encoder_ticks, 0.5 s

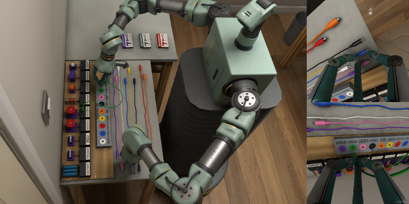R joints 76 33 -82 101 -136 93 159, 542 -106 111, 19 18 -97, 47 84 25, 0, tips 0 -14 146, 4 2 145, -4 3 145. L joints 73 52 -93 115 -138 98 124, 424 262 40, 0 4 -100, 2 100 4, 30, tips 0 38 147, 13 -8 147, -14 -8 147. Torso joints 388. Base. Camera 534 718 1297, -16 -51 -85, -99 10 12
2911,2426,1112,3192,504,3108,3856,0,0,-14,146,4,2,145,-4,3,145,2879,2639,988,3355,482,3163,3458,30,0,38,147,13,-8,147,-14,-8,147,388,0,0,2048

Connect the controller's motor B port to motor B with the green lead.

2877,2422,1104,3179,477,3079,3862,0,0,-5,142,-5,-3,139,5,-3,139,2879,2639,988,3355,482,3163,3458,30,0,38,146,13,-8,147,-14,-9,147,388,0,0,2048
